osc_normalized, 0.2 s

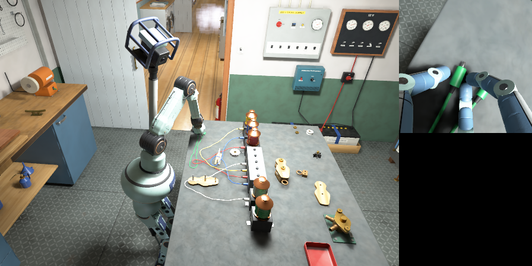R 217 507 18, 5 57 -82, 100 -1 6, 18, tips 0 -32 146, 8 5 147, -8 5 147. Base. Camera 352 -1206 1196, -7 82 -57, 100 9 1

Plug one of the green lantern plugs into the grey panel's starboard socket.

[0.002, -0.003, -0.008, 0.000, 0.000, 0.000, 0.74, 0.000, 0.000, 0.000, 0.000, 0.000, 0.000, -0.016, -0.002, 0.002, 0.000, 0.000, 0.000]
